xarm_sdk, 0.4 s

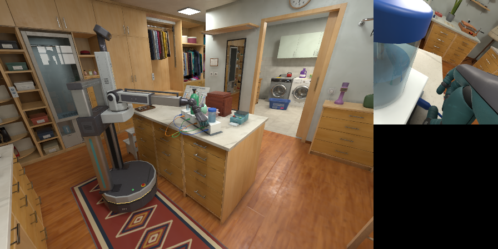R 824 -307 955, 19 9 -98, 38 -92 -1, 10, tips 17 27 104, 18 68 105, 6 36 86, -9 31 78, -18 32 70. Base. Camera 574 -1472 1475, 7 92 -39, 100 -9 -3
arm.set_servo_cartesian([824.5, -307.4, 955.1, -179.7, -12.2, 22.5])
arm.set_gripper_position(89)
arm.move_thumb(17.4, 27.4, 103.8)
arm.move_index(17.6, 68.4, 105.2)
arm.move_middle(6.3, 35.8, 86.5)
arm.move_ring(-8.8, 31.4, 78.4)
arm.move_little(-18.4, 32.1, 70.3)
base.move(0.0, 0.0, 0.0)

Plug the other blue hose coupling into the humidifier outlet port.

arm.set_servo_cartesian([793.2, -312.2, 1003.6, -179.5, -12.9, 22.4])
arm.set_gripper_position(86)
arm.move_thumb(17.3, 27.2, 104.3)
arm.move_index(17.3, 68.6, 105.4)
arm.move_middle(6.3, 36.0, 86.8)
arm.move_ring(-8.8, 30.9, 77.9)
arm.move_little(-18.3, 32.4, 70.5)
